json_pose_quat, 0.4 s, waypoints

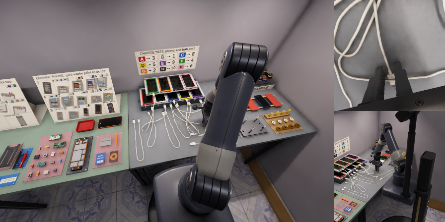R 420 -184 13, -1 1 -100, 98 -18 -1, 18. Base. Head -11 52. Camera 15 139 735, 60 -12 -79, -19 -98 0
{"arm": {"position": [0.420, -0.184, 0.013], "rotation": [0.005, -0.768, -0.640, 0.002], "gripper": 0.018}, "base": [0.000, 0.000, 0.000], "head": [-0.190, 0.909]}

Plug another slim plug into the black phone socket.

{"arm": {"position": [0.418, -0.196, 0.012]}, "head": [-0.191, 0.908]}
